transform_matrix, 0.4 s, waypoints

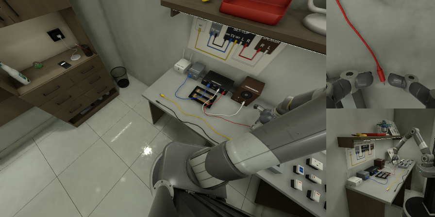R 400 -399 41, 3 -2 -100, 75 -66 3, 23, tips 0 -24 158, 30 125 157, 0 22 160, -30 123 159. Base. Camera 7 168 740, 51 9 -86, 18 -98 0
matrix: 0.662 0.749 0.025 0.400 0.750 -0.662 -0.018 -0.399 0.003 0.030 -1.000 0.041; gripper: 0.023; thumb: 0.000 -0.024 0.158; index: 0.030 0.125 0.157; middle: 0.000 0.022 0.160; ring: -0.030 0.123 0.159
base: 0.000 0.000 0.000

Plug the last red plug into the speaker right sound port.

matrix: 0.668 0.743 0.025 0.400 0.744 -0.668 -0.018 -0.397 0.004 0.030 -1.000 0.006; gripper: 0.024; middle: 0.000 0.022 0.159; ring: -0.030 0.125 0.157
